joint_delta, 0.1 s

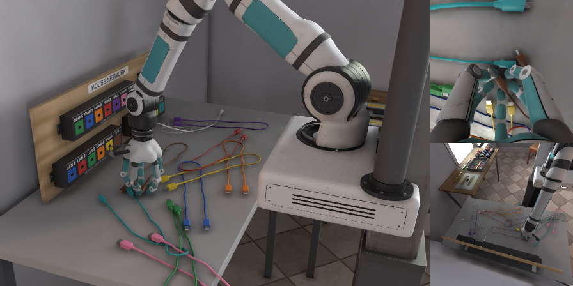R joints 12 48 104 7 29 72, 563 -88 16, 0 6 -100, -1 -100 -6, 30, tips 0 -24 147, 22 -7 147, 13 19 147, -14 18 147, -22 -7 147. Torso joints 731. Base. Camera -10 988 707, 29 -86 -41, -94 -33 3

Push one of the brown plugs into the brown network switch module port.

R500501500498500501497t500501500i497501500m498497500r503497500l503501500 B500500500
